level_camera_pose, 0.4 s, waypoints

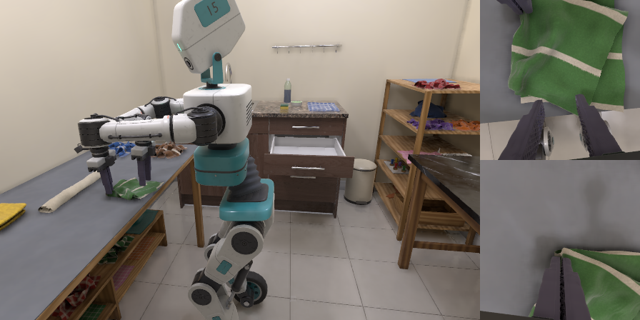R -574 542 1113, 1 100 6, 15 -6 99, 2. L -420 505 1128, -10 99 4, 12 -2 99, 44. Base. Camera 1351, -1 35 94, 100 2 0
R356636528501600506515494599002 L395626532490599504512498599044 B500500500

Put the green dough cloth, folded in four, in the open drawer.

R356636528501600506515494599000 L397627539493600501511500599044
